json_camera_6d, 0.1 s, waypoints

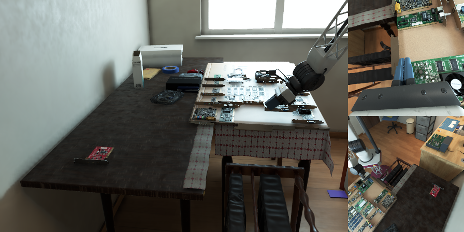R 399 -45 1358, -70 60 40, 18 -39 90, 0. Camera 595, -4 -92 -39
{"arm": {"position": [0.399, -0.045, 1.358], "rotation": [-0.695, -0.700, -0.167, 0.177, -0.391, 0.903], "gripper": 0.000}}

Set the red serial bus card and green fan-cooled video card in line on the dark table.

{"arm": {"position": [0.320, -0.044, 1.348], "rotation": [-0.696, -0.699, -0.164, 0.182, -0.392, 0.902], "gripper": 0.000}}
